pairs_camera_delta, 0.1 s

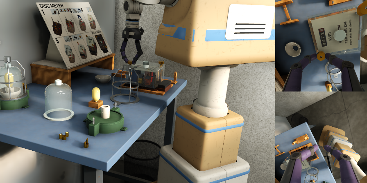R 297 -238 1368, -6 95 31, 68 27 -68, 15, tips 0 -16 146, 0 15 147. L -32 -139 1345, -6 95 31, 85 21 -48, 19, tips 0 18 145, 0 -18 146. Base. Camera 413, 5 -95 -31

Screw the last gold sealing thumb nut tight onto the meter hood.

R: position x=+0 y=+0 z=+0 grip=-1 thumb thumb_x=+0 thumb_y=-1 thumb_z=+0 index index_x=+0 index_y=+0 index_z=+0 | L: position x=+0 y=-1 z=-1 rotation rx=+0.0 ry=-0.1 rz=+0.0 grip=-1 thumb thumb_x=+0 thumb_y=+0 thumb_z=+0 index index_x=+0 index_y=+0 index_z=+0 | base forward=+0 left=+0 turn_left=+0.0
